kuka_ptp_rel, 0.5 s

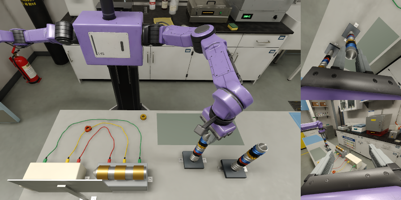R joints 141 106 75 89 -4 -90 147, 435 -500 1259, 65 76 -7, 76 -64 9, 94. L joints 118 43 56 54 77 112 -96, 613 424 1052, 0 0 -100, -90 -43 0, 29. Torso joints 731. Base. Camera 877 216 1562, -64 0 -76, -2 100 1

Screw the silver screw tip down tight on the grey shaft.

L: PTP_REL {A1 0.04, A2 -0.01, A3 -0.03, A4 0.11, A5 -0.07, A6 -0.06, A7 -0.14}
L: GRIP(19.5)
